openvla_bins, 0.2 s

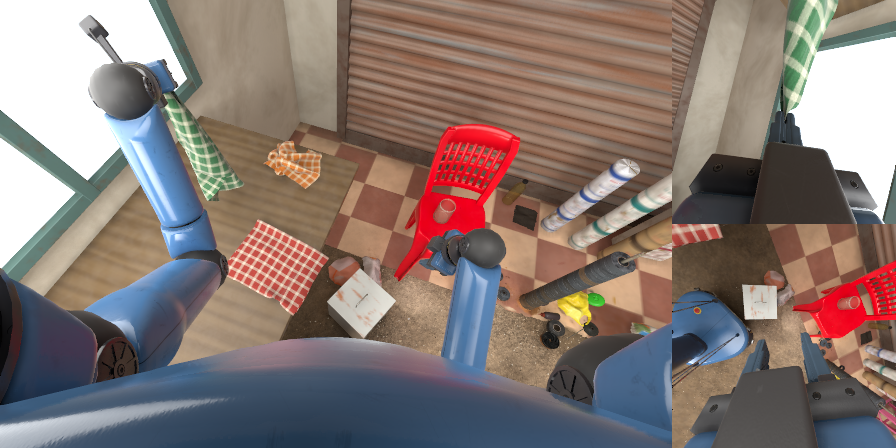R 247 80 763, -11 16 98, 55 -81 19, 47. L -373 -303 605, -29 -51 81, -92 36 -11, 3. Base. Camera 1747, 0 -47 -88

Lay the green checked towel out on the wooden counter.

128 128 128 128 128 128 128 128 128 128 128 128 128 0 125 129 129
